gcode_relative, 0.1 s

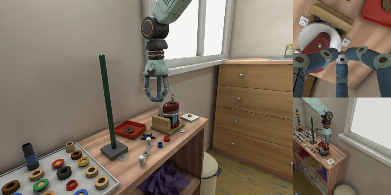R 472 -201 123, 0 0 -100, 92 -40 0, 13, tips 0 -14 146, 13 7 146, -13 7 146. Base. Camera 302 323 289, 37 -89 -28, -93 -37 -5

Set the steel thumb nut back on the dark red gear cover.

G91 G1 X-9.7 Y2.2 Z2.6 A0.0 B0.0 C7.2 S0.0
